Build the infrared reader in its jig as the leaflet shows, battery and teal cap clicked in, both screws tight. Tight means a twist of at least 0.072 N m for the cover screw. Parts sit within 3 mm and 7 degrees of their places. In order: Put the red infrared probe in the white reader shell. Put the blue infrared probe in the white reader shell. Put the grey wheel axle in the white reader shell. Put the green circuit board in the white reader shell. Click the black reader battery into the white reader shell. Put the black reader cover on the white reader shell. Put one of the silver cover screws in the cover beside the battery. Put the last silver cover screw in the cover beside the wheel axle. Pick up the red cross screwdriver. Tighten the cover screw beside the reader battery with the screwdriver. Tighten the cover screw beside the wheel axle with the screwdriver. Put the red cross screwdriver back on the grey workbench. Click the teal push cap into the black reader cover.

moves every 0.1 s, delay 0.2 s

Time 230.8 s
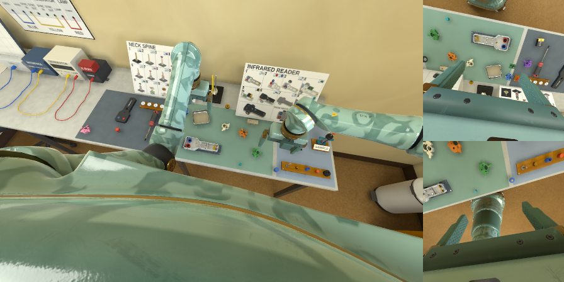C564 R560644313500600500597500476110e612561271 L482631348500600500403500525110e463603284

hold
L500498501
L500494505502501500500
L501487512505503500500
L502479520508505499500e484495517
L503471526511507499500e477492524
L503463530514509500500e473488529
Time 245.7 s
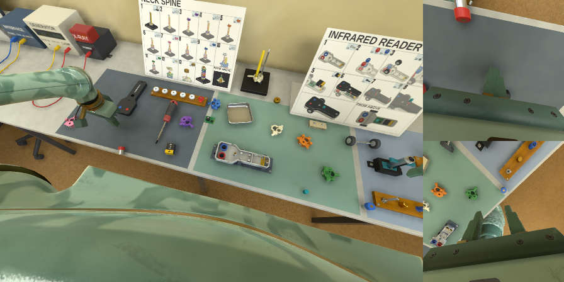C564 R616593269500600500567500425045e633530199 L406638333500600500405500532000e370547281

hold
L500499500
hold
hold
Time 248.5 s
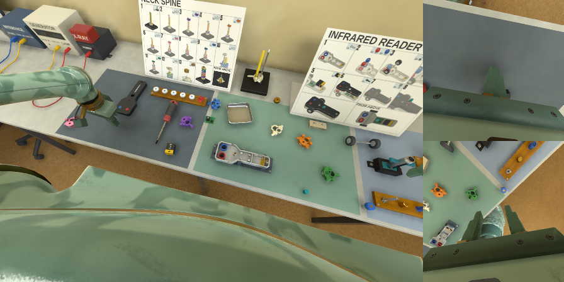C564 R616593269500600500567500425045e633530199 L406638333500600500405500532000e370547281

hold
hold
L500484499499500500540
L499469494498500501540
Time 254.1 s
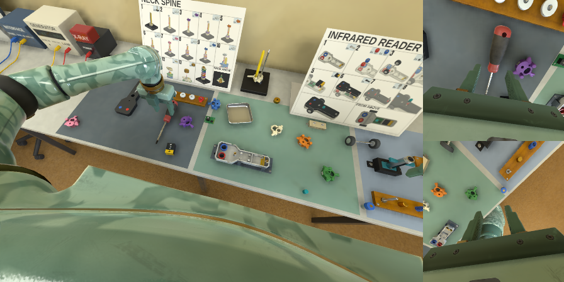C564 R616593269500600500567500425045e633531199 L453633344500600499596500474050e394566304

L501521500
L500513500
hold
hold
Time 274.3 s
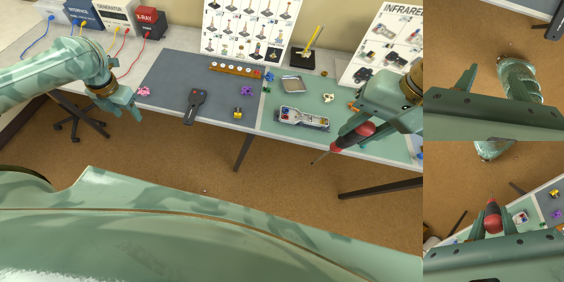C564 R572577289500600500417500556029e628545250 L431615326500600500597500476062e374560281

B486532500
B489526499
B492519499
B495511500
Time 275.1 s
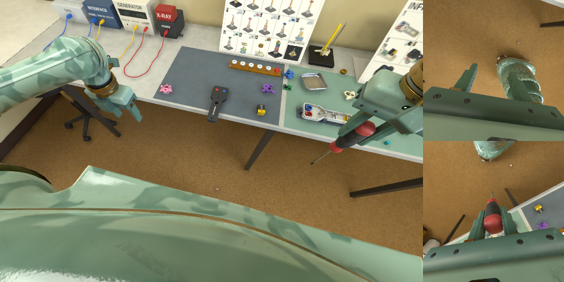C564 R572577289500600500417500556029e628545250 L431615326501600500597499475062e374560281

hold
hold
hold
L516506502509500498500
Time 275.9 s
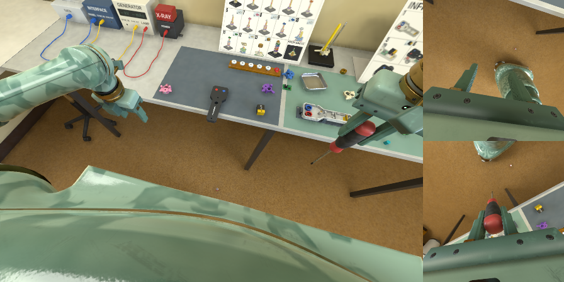C564 R572577289500600500417500556029e628545250 L437617327503599512597500476062e375565280

L562518507533500491500
L561516506533500491500
L560515506533500492500
L556517505534500492500e535531485
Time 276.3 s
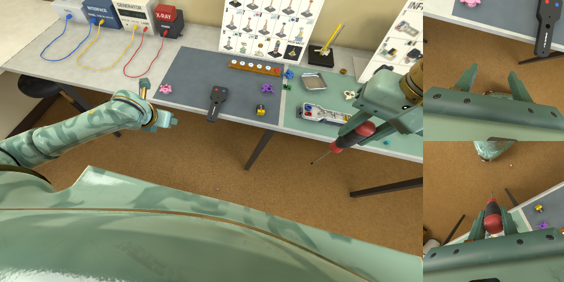C564 R572577289500600500417500556029e628545250 L461625330513584552597500476062e388587274

L551519504535501491500e533523490
L542522503537502490500e532521489
L535524501537502490500e537521488
L527523498532503492500e537518489
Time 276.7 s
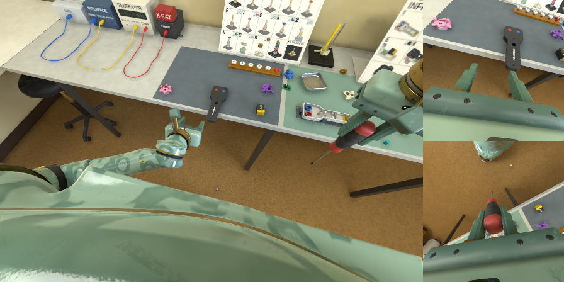C564 R572577289500600500417500556029e628545250 L484633334520549585597501477062e403602268

L521518498524503494500
L511510498513502496500
L504503499505501498500
hold
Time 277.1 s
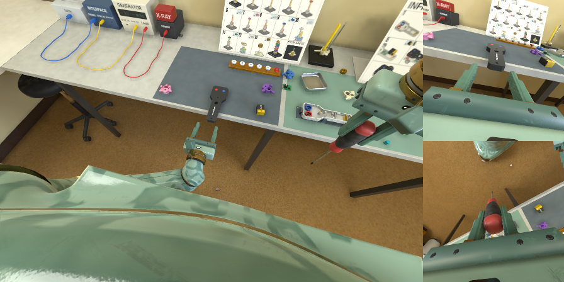C564 R572577289500600500417500556029e628545250 L495642334524505597597500476062e418609264

hold
L503500509
L505500520
L506499526
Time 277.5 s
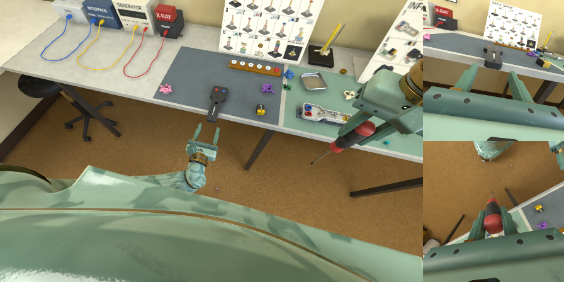C564 R572577289500600500417500556029e628545250 L497642334525500597597500475062e420610264

L506499525
L506499523
L505499521
L503499514
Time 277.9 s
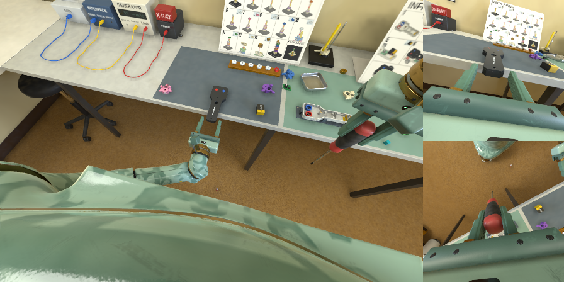C564 R572577289500600500417500556029e628545249 L499642343525500597597500475062e424610269

L501500505
hold
hold
L500500499500500500460
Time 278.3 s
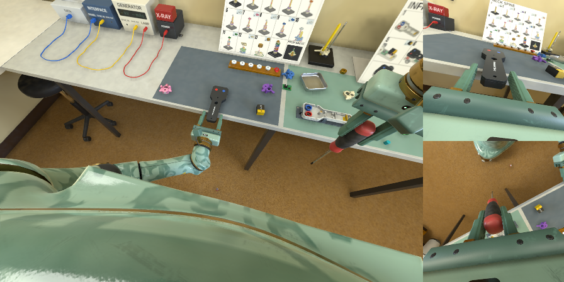C564 R572577289500600500417500556029e628545249 L500642350525500597597500475062e427609272

L500500500500500500460
L500499500500500500460
L499499500500500500490
L499499500500500500490
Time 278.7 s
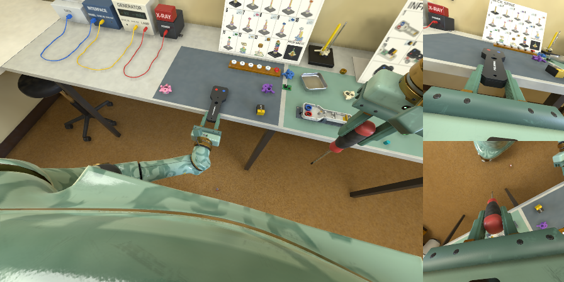C564 R572577289500600500417500556029e628545250 L501642350525500597597500475042e427609272

L500500499500500500490
hold
hold
L500499500
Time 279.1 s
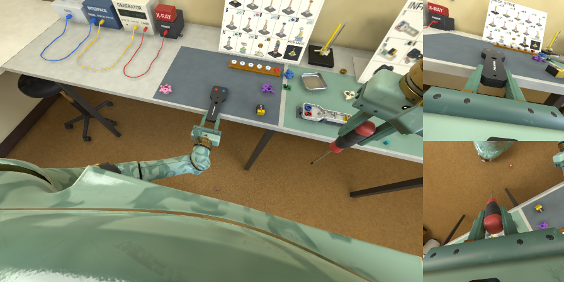C564 R572577289500600500417500556029e628545250 L500642349525500597597500475042e427609272

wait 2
L499493498
L498487496
L498484495
L499486495
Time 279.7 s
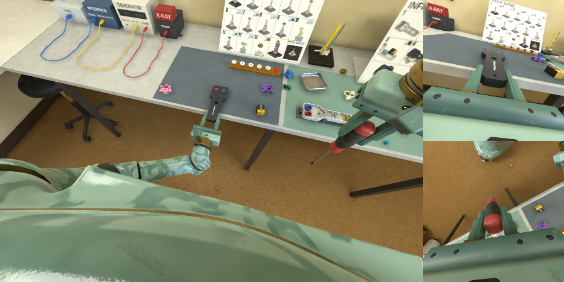C564 R572577289500600500417500556029e628545249 L500641349525501597597500475042e426609272

L499491497
hold
L500499500501500500500
hold
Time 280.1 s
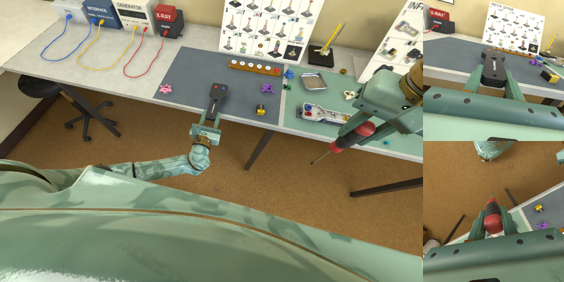C564 R572577289500600500417500556029e628545250 L500636348525501597597500475042e423609271

hold
hold
Le498494515
Le497488529
Le498485535
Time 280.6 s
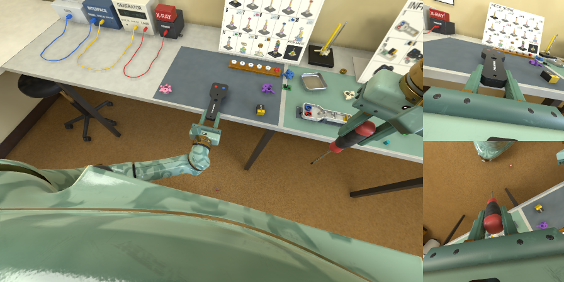C564 R572577289500600500417500556029e628545250 L500636348525500597597500475042e423609271

Le501484534
Le504483532
Le507482531
L500499501e510482530
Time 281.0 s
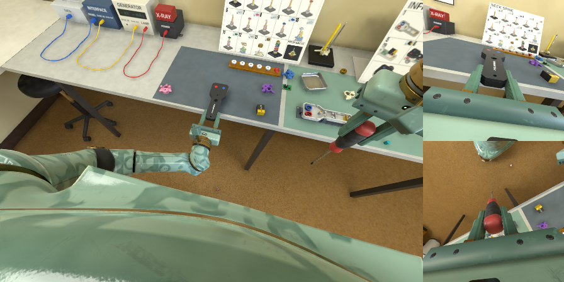C564 R572577289500600500417500556029e628545249 L500636347525500597597500475042e422603284

Le512482528
L500498500500499499500e515482526
Le517481525
L501499500e519481523
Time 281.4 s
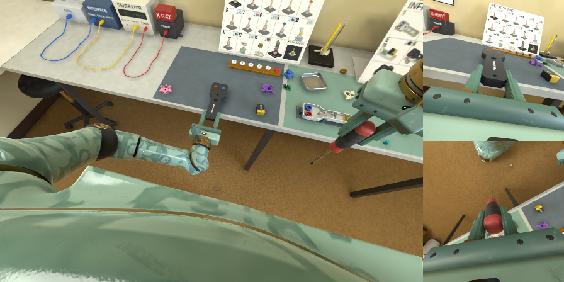C564 R572577289500600500417500556029e628545249 L500636347526500597597500474042e425596296

R498510499 L500493497495499501500e509480521
R496528499500500501500 L496482491486497502500e491478518
R494543499501500502500 L493472485478495503500e478477514
R493548499501500502500 L493466481475494504500e475479510
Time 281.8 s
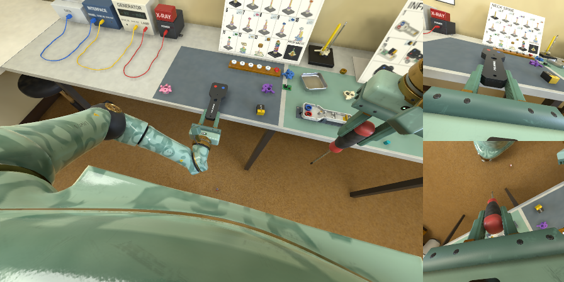C564 R571579289500600500417500556029e628546249 L499635347525502597597500475042e431587306

R493549498501500502500 L493463478473494504500
R493549499501500503500 L493462477473494503500
R493549499 L492463477473494503500e489494501
R493550499501500502500 L492464477472494503500e497495502
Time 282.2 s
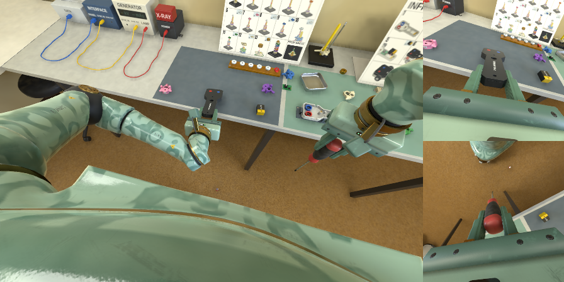C564 R569598289497600500417498556029e627557246 L496623340516537591599498483042e422579311

R493550499501500502500 L493472477473494503500e504495504
R493550499501500502500 L492484478474492502500e507495505
R493550499501500502500 L492499480475489500500e506496505
R493549499502500502500 L493514483477486498500e502500501
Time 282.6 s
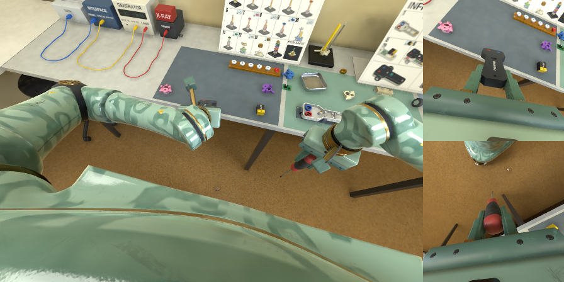C564 R566619289494600501417495556029e624568241 L492609330507571570600498492042e419576311

R493550499502500503500 L493527485478484497500e498507495
R493549499 L493537487480483497500
R493550499501501502500 L493544488481482496500
R493549500501501502500 L493546488484481495500
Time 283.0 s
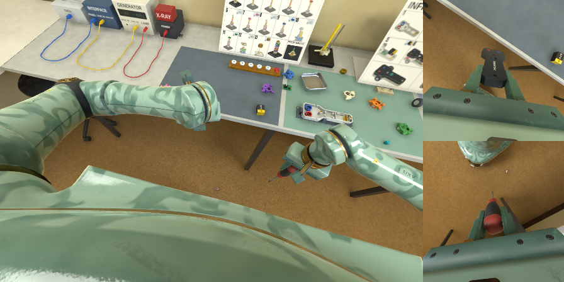C564 R563641289491600502418491556029e620578237 L489614323497590543599497511042e420576312

R493550500501500502500 L493548488486480495500e492525478
R493550500501500502500 L494548489489480496500e494528474
R493550499501500502500 L494548490492479496500e496525474
R493550499502500502500 L494549491496478496500
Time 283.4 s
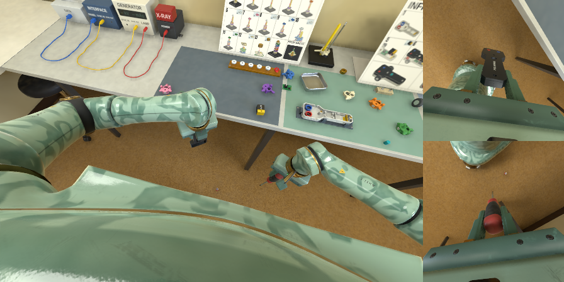C564 R560662289488599503418488556029e613588235 L486633318494598518592498539042e417585304

R494548500502500502500 L494548492498479497500
R494547500501500502500 L494548492498479497500
R495536500 L494548492498478497500
R497517500 L495548492499478497500
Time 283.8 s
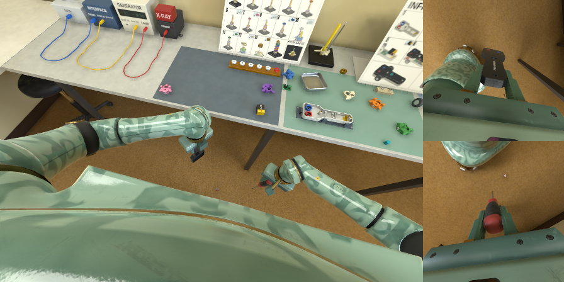C564 R557683288484599504419485556029e604596233 L484654314495600508576499565042e416594294

R500503500501501500500 L495548492499478497500
L495548492499478497500
L495545493499479497500
L495541494499481497500
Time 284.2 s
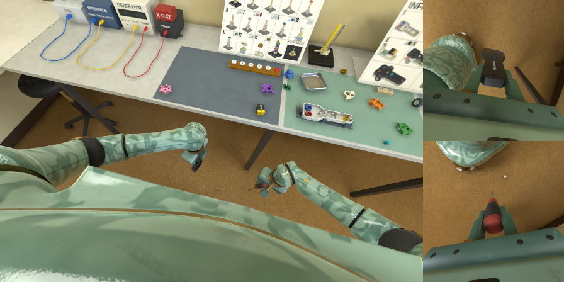C564 R556692288483599504419484556029e599600234 L482675311497600503551499586042e418600286

L497529495499486498500
L499513497
hold
hold
